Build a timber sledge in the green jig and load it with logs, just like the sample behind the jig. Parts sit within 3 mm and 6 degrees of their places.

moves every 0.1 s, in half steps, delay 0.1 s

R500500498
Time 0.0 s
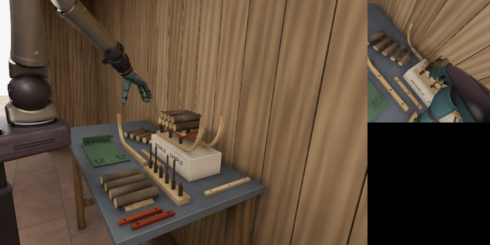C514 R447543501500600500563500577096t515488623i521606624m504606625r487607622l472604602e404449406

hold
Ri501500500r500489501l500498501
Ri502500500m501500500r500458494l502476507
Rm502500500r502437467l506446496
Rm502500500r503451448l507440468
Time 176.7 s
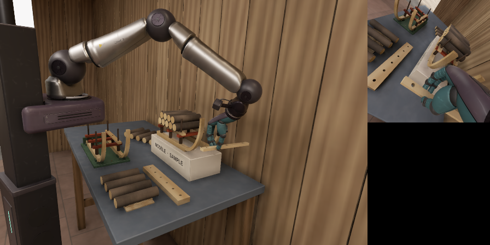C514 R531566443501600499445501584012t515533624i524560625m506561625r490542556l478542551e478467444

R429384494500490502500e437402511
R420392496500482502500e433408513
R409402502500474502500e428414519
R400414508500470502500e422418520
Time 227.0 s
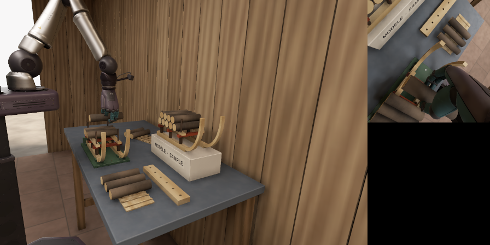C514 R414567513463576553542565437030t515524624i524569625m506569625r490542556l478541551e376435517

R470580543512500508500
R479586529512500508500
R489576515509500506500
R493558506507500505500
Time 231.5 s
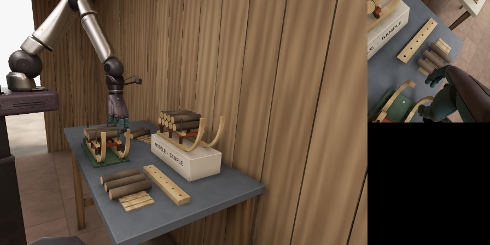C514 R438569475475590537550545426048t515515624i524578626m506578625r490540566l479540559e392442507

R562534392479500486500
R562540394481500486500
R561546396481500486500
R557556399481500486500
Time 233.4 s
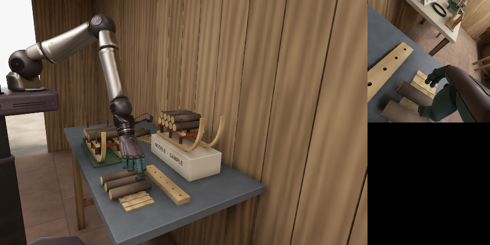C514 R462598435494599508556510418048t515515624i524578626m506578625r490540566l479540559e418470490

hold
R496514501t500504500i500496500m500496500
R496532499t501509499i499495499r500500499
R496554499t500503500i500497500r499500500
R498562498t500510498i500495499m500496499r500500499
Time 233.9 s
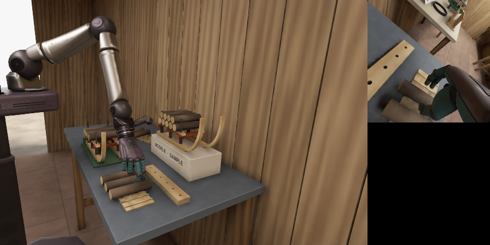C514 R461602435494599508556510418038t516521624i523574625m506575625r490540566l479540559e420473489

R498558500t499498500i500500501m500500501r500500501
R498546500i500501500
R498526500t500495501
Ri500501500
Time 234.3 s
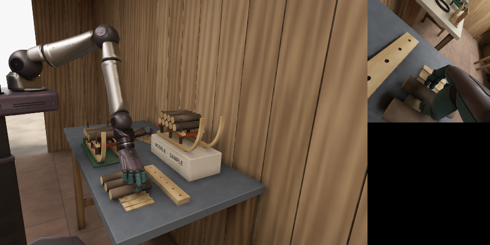C514 R461612435494599508556510418039t515520624i524574625m506574626r490540566l479540559e423480487

Rm500500499
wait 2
Rt500505500i500495500m500495500
Rm500496500
Rt500505500i500495500m500496500
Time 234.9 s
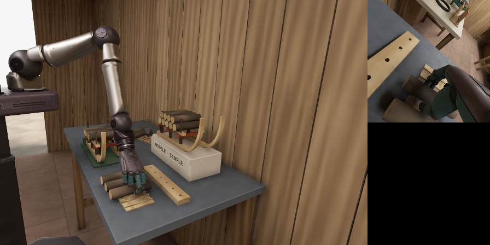C514 R461612435494599508556510418034t515522624i524571626m506571625r490540567l479540559e423480487

Rt500501500i500499500m500500501
Rt501508498i500495499m500496499r500500498l500500499
Rt501517496i499491498m500492497r500500497l500500497
Rt502522494i499488497m500489496r500500497
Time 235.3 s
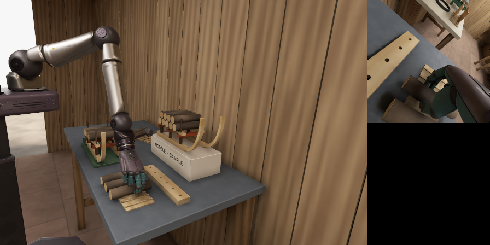C514 R461612435494599508556510418031t515524624i524570626m506570625r490540565l479540558e423480487

Rr500500497l501500498
R498490498t502523494i498488497m499489497r500500497l501501498
R498476498r500500497l501501498
R496454501502500502500r500500497l500500498
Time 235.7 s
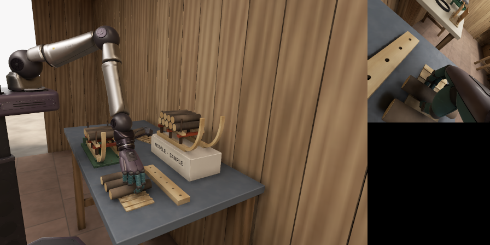C514 R461610435494599508556510418030t515524624i523569625m506570625r490540561l479540555e422479487

R495430503507500503500m500489496r500500497l500500498
R492408510509500506500
R487398515512500510500r500501498l500501498
R481396528515500511500
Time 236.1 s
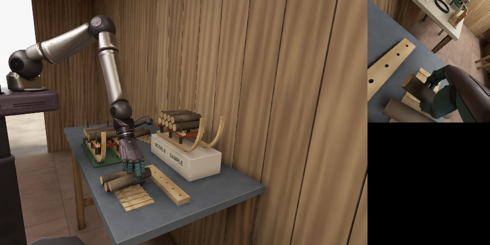C514 R460596436491599513556516418030t515525624i523570625m507569625r490540558l479541553e417467489

R475400540515500511500
R468408551515500511500t502522493i499486496r499501499l500501499
R460414563515500511500
R452422575516500511500
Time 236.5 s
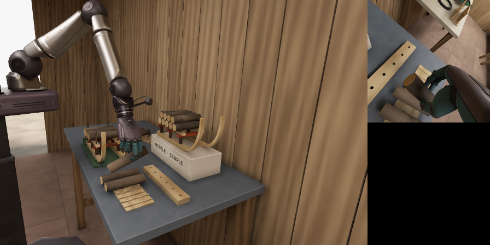C514 R455579445485596522554527420028t515526624i524569625m507568624r490542557l478542551e407454495

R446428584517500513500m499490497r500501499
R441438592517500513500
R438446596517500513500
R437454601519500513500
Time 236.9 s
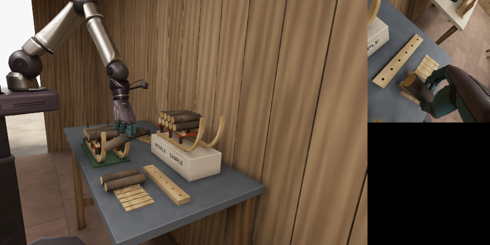C514 R445568461478592531552538423027t515526624i524569625m506567625r490542556l478542551e395443503

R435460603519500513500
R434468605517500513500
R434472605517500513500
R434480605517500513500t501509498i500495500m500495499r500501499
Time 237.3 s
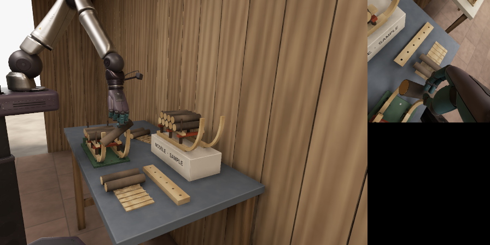C514 R434561481472587541548550428000t517545618i522557622m506558622r490542556l478542551e383436508

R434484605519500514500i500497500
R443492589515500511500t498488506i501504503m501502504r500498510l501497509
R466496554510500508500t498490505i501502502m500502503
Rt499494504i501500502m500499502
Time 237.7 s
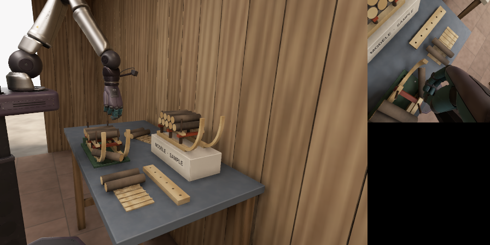C514 R424559497466581548545559433006t515538623i523559625m506559625r490540564l479539558e375432510

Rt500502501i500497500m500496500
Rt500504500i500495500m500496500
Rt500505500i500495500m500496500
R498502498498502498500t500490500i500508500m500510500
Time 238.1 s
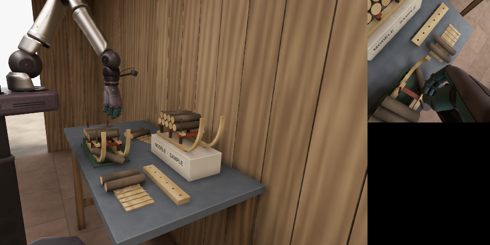C514 R424559497465580549544560433000t515541624i524554625m506554625r490541566l479539560e375432510

R497506495494504499500t500477500i501523500m500518500
R496514491487510498500t500478500i500521500m500519500
R496526489481516498500m500513501e507524556
R496538491473520499500m500506500e508542588
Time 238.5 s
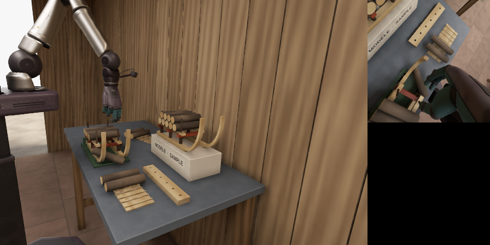C514 R423562496469583546541555427041t515519624i524576625m506574625r490541566l479539560e376434515

R494546493467524500500e508566621
R497552495464526501500e504590640
R497554496462526502500e500608641
R500558498462526504500e498616629
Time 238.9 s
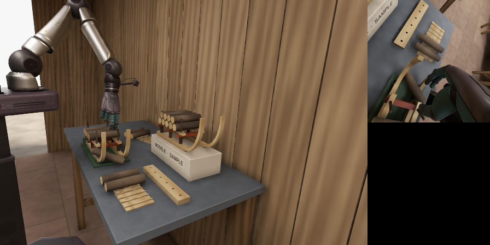C514 R423571495474591531528538412044t515517624i524576625m506576625r490541566l479539560e377448537

R498560498462526506500e495628617
R498560498463524508500e491642608
R500562500463524509500e494646589
R500562502464522511500
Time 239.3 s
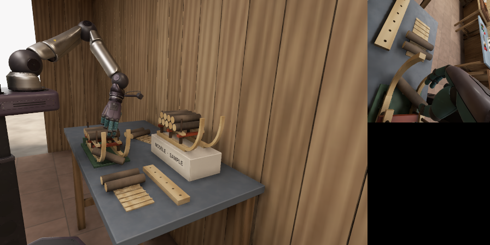C514 R423582494473595513512517402044t515517624i524576625m506576625r490541566l479539560e376472557

R502560502466522513500
R500554500470518514500
R500544500478514513500
R500530498486510509500
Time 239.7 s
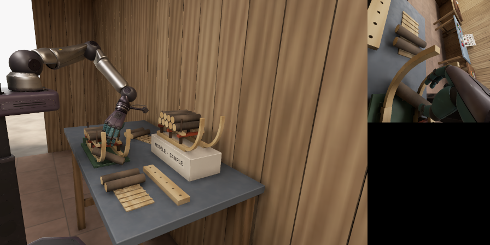C514 R423592494466594499500498400044t515517624i524576625m506576625r490541566l479539560e377492563

R500516498
hold
R500500498500500500500
hold
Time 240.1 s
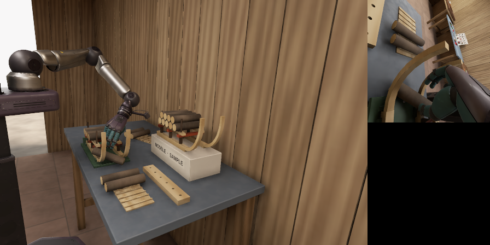C514 R423594494464593496497495400044t515517624i524576625m506576625r490541566l479539560e378496563

hold
R500500498500500500500
Rt500502500i500498500m500499500
R500512498
R500530498t500501500
R500552498500500498500
R500566498
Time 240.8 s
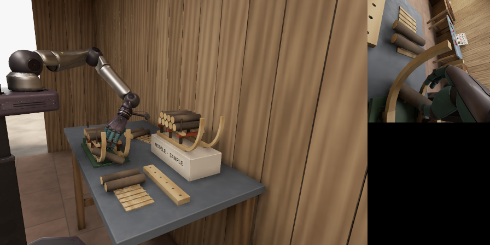C514 R423597494464593496497495400041t515519624i524575625m506575625r490541566l479539560e379499563

R500566498
R500556498
R499534496
R500516498
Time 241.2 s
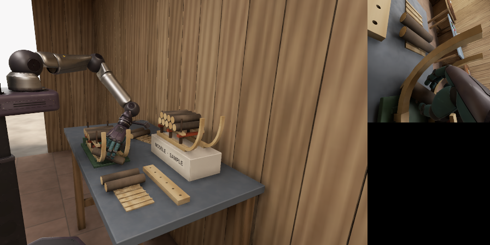C514 R423608494464593496497494400041t515519624i524575625m506575625r490541566l479539560e382506563

hold
hold
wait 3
R499500496
R501500496
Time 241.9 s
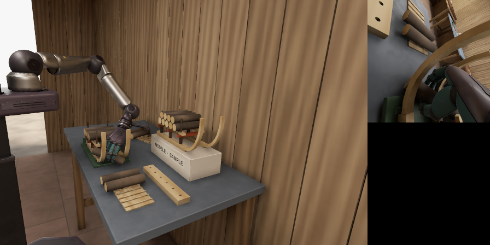C514 R423609494465593496497495400041t515519624i524575625m506575625r490541566l479539560e382507563

hold
hold
hold
Rt500505500i500495500m500496500
hold
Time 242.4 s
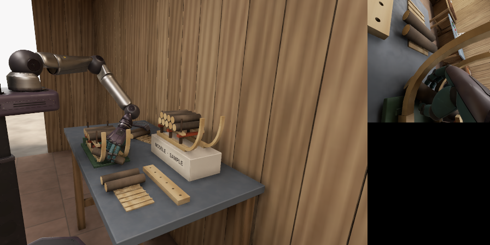C514 R423610494465593496497495400039t515520624i524573625m506574625r490541566l479539560e382507562

Rt500505500i500495500m500496500
Rt500499500m500496500
Rt500499500i500499500m500496500
Rt500503500i500498500m500499500
Rt501513498i499494499m500497499r500500498l500500498
Rt502521494i499490497m500493497r500500497l500500497
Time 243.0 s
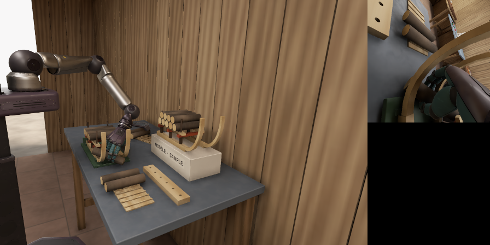C514 R423610494465593496497495400032t515522625i524570626m506570625r490541565l479539559e382507562

R498498498500500498500t502524493i498488497m500490497r500500497l501500497
R495496497498496498500m499490497r500500497l501501497
R493494495494492499500i498487497m499489497r500500497
R493492493492490502500m499489496r500500497l500500498
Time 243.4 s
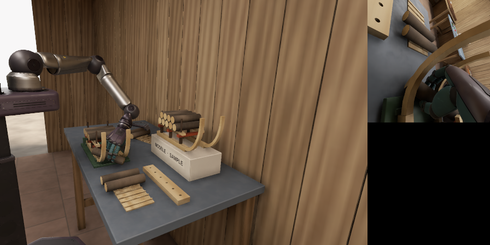C514 R423609494465594494499493400030t515524624i523570626m506570625r490541561l479540555e380507563

R490490492492490502500m500489496r500500497l500500498
R491488494495490505500e480510510
R491486496496488509500t501523493r500501497l500501498e478512511
R491486496496488511500e476516511
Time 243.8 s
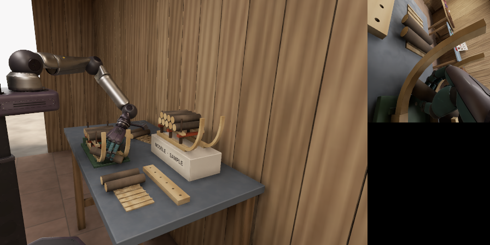C514 R421607492463592488506489401030t515524624i523569626m506569625r490541558l479540553e377509565

R491484498496488511500e481512508
R491484498496488511500r500501499l500501499e481508508
R493486495496490511500
R495492497
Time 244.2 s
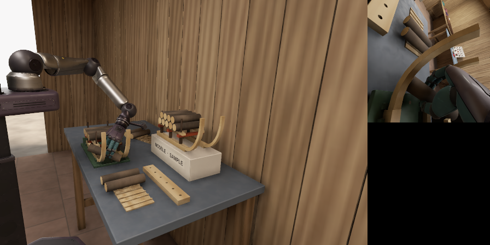C514 R420605492458589483514488402030t515524624i523569626m506569625r490542557l478541552e373510567

R497496496r499501499
R500498498500498500500
hold
hold
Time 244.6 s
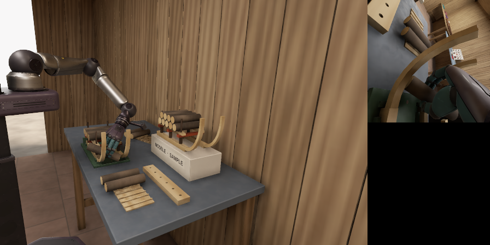C514 R419604492457589482516487402030t515524624i523569626m506569625r490543556l478542551e373510567

R500486498
R500474498
R500464498e489486504
R498460498502500500500e477496509
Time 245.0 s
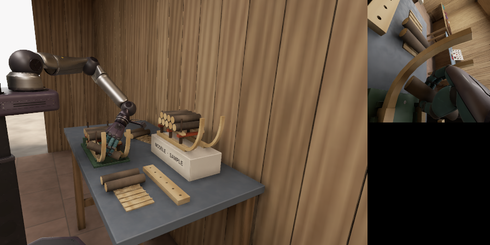C514 R419601492457589482515487402030t515524624i523569626m506569625r489543556l478542551e372508567

R498456498504500499500
R498456498508500498500
R500454498514498497500
R498454498521496494500
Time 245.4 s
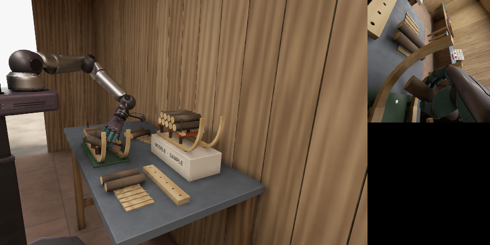C514 R419593492458590486516491402030t515524624i523569626m506569625r489543556l478542551e369503568

R496450503527496492500
R493446507533494491500
R492448512533494493500
R493450516535494493500
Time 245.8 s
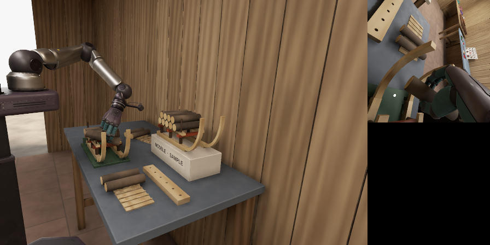C514 R418584494463593501519509402030t515524624i523569626m506569625r489543556l478542551e369486565

R492456520533492493500
R491458526536492495500
R490460533536490497500
R489464537538490498500
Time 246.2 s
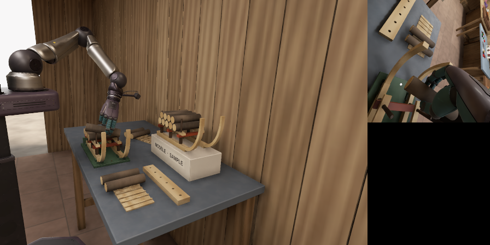C514 R417577500466592520524529407030t515524624i523569626m506569625r489543556l478542551e369468558

R488468541541488500500
R486472544541488500500
R487476546539486500500
R488482543537486503500
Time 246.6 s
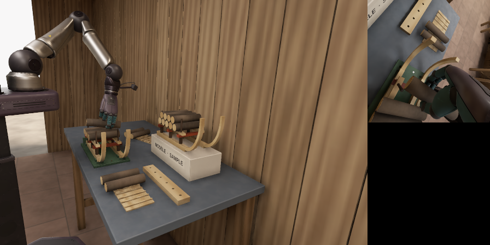C514 R415571509464585539531550419030t515524624i523569626m506570625r489543556l478542551e369453546

R489492539533486503500
R491502535531488504500
R493510528527490505500
R494516522525490503500
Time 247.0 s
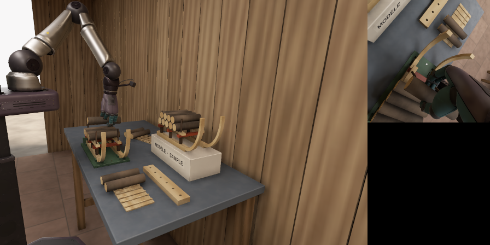C514 R413571516459575552536566434030t515524624i523569626m506570625r489543556l478542551e373447538

R496522513521492504500
R497528507519492502500
R498542500
R500552498506498501500
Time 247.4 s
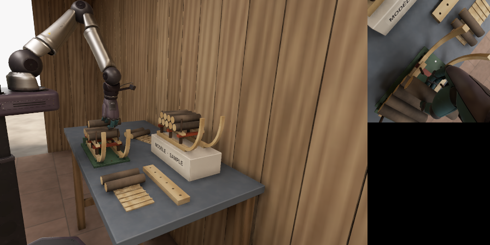C514 R413576518455568558538573443030t514524624i523569626m506570625r489543556l478542551e382449534

R500554498
R500548498
R498530498500500500500
hold
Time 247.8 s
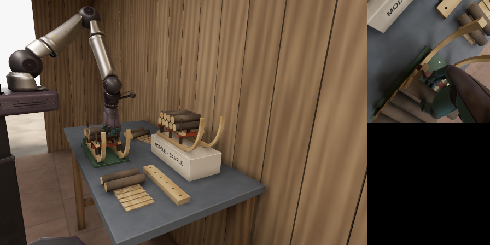C514 R413584518454567558537574444030t514524624i523569626m506570625r489543556l478542551e389454534

hold
hold
R501504496
R503510495500502500500
R505516493
